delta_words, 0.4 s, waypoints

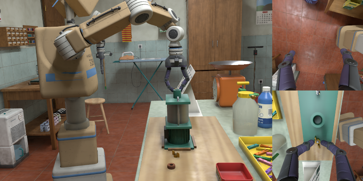R 166 229 1176, 0 100 0, -99 0 14, 18, tips 0 -18 145, 0 17 146. L -270 239 2062, 0 100 0, 15 0 -99, 126, tips 0 75 146, 0 -74 147. Base. Camera 470, -1 19 98, 100 5 0

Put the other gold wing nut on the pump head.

R left 7 up 37 near 39 ccw 5 open 7t500497500i500504500 L left 1 away 1 B500500500
